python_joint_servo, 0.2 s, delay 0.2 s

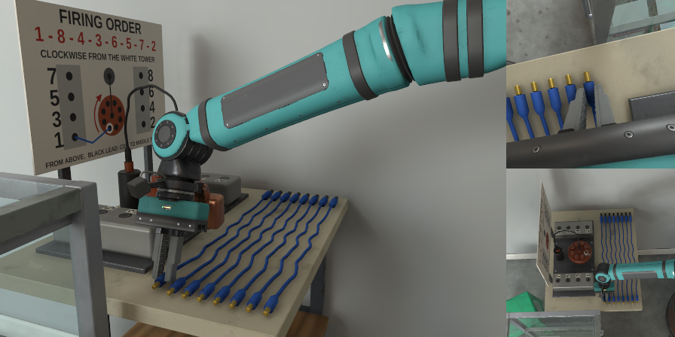R joints 25 16 96 21 72 74, 750 -234 821, 10 33 -94, 96 -29 0, 13. Camera 571 387 1142, 5 -97 -22, -100 -5 0
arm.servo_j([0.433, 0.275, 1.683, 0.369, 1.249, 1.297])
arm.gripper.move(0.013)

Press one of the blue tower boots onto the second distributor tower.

arm.servo_j([0.394, 0.212, 1.627, 0.160, 1.237, 1.306])
arm.gripper.move(0.000)
